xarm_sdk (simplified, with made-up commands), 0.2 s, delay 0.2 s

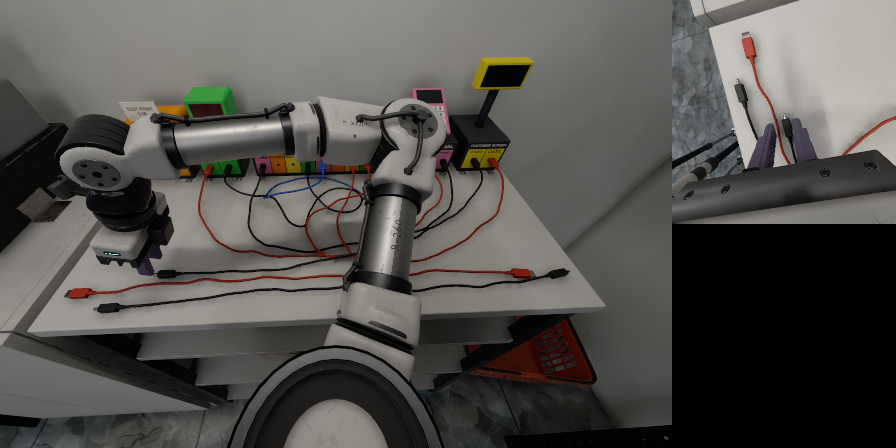R 493 323 54, -1 30 -96, 100 4 0, 23. Base. Head 0 49. Camera 248 0 429, 66 0 -75, 0 -100 0
arm.set_servo_cartesian([492.7, 323.1, 54.2, 179.9, -17.2, 92.0])
arm.set_gripper_position(181)
base.move(0.0, 0.0, 0.0)
head.move(-0.1, 48.6)

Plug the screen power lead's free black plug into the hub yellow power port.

arm.set_servo_cartesian([496.0, 313.8, 35.1, 180.0, -17.2, 92.5])
base.move(-0.1, 0.0, 0.0)
head.move(-0.1, 48.5)
